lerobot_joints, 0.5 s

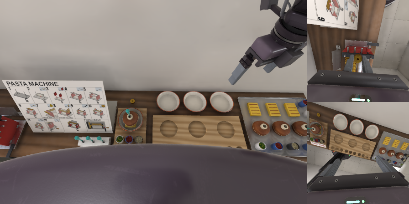R joints 156 58 -137 126 -83 31 126, 376 -276 438, 0 0 -100, 34 -94 0, 110. L joints 77 82 -108 49 -65 18 -30, 316 718 172, 0 0 -100, -100 2 0, 24. Torso joints 930. Base. Head 0 63. Camera 117 2 771, 45 0 -89, 0 -100 0
{"right_j1.pos": 155.6, "right_j2.pos": 57.9, "right_j3.pos": -137.2, "right_j4.pos": 125.9, "right_j5.pos": -82.8, "right_j6.pos": 31.4, "right_j7.pos": 126.3, "right_grip.pos": 100, "left_j1.pos": 77.4, "left_j2.pos": 82.3, "left_j3.pos": -108.1, "left_j4.pos": 48.7, "left_j5.pos": -64.7, "left_j6.pos": 18.5, "left_j7.pos": -30.1, "left_grip.pos": 22, "t1.pos": 930.5, "forward.pos": 0.0, "left.pos": 0.0, "turn_left.pos": 0.0, "pan.pos": -0.1, "tilt.pos": 62.9}

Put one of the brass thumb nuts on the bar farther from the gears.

{"right_j1.pos": 155.6, "right_j2.pos": 57.9, "right_j3.pos": -137.2, "right_j4.pos": 126.0, "right_j5.pos": -82.8, "right_j6.pos": 31.4, "right_j7.pos": 126.3, "right_grip.pos": 100, "left_j1.pos": 75.7, "left_j2.pos": 80.3, "left_j3.pos": -108.8, "left_j4.pos": 45.2, "left_j5.pos": -63.3, "left_j6.pos": 20.4, "left_j7.pos": -30.5, "left_grip.pos": 0, "t1.pos": 930.5, "forward.pos": 0.0, "left.pos": 0.2, "turn_left.pos": 0.0, "pan.pos": 0.0, "tilt.pos": 62.9}
